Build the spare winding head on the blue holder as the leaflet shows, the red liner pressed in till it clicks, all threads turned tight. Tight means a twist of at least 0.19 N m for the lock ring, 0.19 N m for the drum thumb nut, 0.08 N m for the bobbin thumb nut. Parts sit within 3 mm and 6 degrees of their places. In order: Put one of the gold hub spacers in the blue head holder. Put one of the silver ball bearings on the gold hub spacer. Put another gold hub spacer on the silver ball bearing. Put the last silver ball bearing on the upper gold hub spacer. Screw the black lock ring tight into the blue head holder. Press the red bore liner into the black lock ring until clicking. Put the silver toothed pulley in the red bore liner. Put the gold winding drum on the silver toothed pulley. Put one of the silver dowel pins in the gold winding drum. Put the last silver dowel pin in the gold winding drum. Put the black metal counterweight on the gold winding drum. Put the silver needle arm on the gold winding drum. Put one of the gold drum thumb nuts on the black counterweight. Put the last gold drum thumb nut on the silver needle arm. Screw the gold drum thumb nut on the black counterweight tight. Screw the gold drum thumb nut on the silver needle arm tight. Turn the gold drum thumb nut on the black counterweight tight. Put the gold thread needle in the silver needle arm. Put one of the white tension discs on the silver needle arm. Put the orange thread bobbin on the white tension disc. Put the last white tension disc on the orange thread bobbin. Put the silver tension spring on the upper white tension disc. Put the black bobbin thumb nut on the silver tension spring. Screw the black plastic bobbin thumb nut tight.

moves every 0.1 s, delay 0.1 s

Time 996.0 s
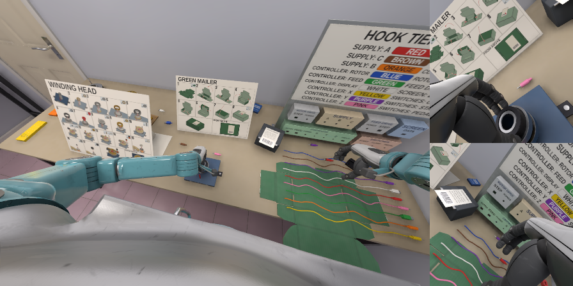C554 R609609301500600500525500597057t515511624i524583625m506583625e634540213 L485645324500600500501500400045t515484625i524424626m506424626e413591287 E514555

L501501500500517501500t502484497i499505499m500505498
L500500500500538500500t503486498i499506499
L501500500500551500500t501486498i500507499m500506499
L500500500500557500500t498486498i500507499e470460517
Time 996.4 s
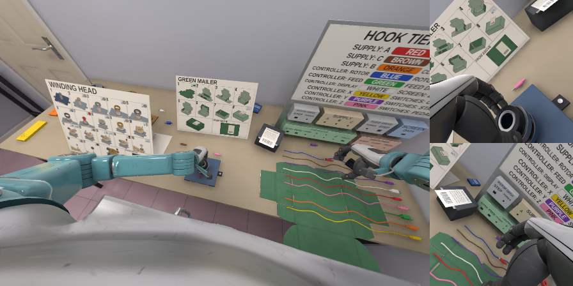C554 R609609301500600500525500597057t515511624i524583625m506583625e634540213 L486645324499600500457500410042t521481624i523424625m506424625e404583290 E514555

L499501500500556500500t496490498i500505499m500505499
L498500501500546500500t496498500i500501500m500503499
L497499503500532499500t496503500i499497500m500501499
L499500502499508499500t497503500i499497500m500499499
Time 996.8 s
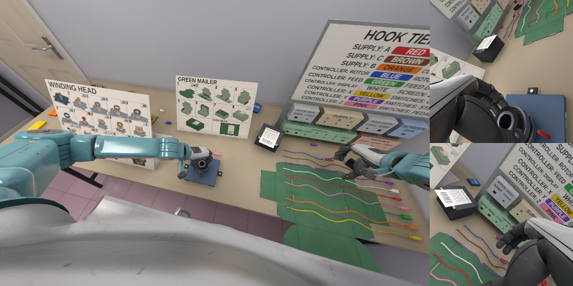C554 R609609301500600500525500597057t515511624i524583625m506583625e634540213 L486645323500600501411500454043t522481625i524424625m505423625e399569298 E514555

L499500501499484500500t498502500i500497500m500498500
L500500499500463500500t499502500i500497500m500497500
L500500500501450500500t495500500i501503500m501502501e513535480
L501500501501444500500i500505500m501504500
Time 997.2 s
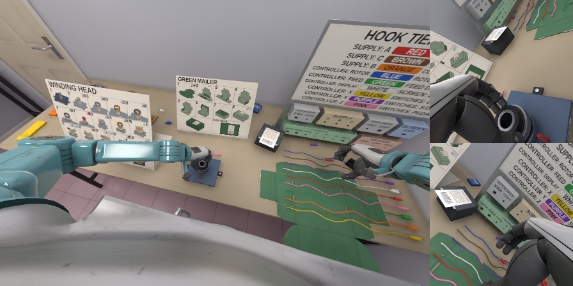C554 R609609301500600500525500597057t515511624i524583625m506583625e634540213 L486645324499600500440499420048t519484625i523421625m505421625e401578292 E514555

L501499501501444500500
L500499499501454500500i500499500m500505500e533531491
L500500499501466501500t500495500i500501500m500501500
L500500499500482501500t501490499i500504500m500503499
